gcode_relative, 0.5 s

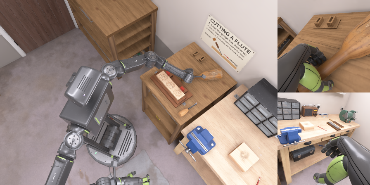R 426 -250 1147, 19 45 -87, 97 4 23, 56, tips 15 11 125, 21 82 125, 4 82 125, -12 82 122, -27 85 109. L 543 569 870, 21 7 -98, 27 -96 -1, 54, tips 15 -12 124, 21 -81 126, 4 -81 125, -13 -81 122, -28 -84 109. Base. Camera 456 -287 2278, -17 38 -91, 94 35 -2

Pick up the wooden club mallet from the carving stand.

T1 G91 G1 X0.0 Y0.0 Z0.0 A0.0 B0.0 C0.0 S55.6
T2 G91 G1 X-0.5 Y-0.1 Z4.7
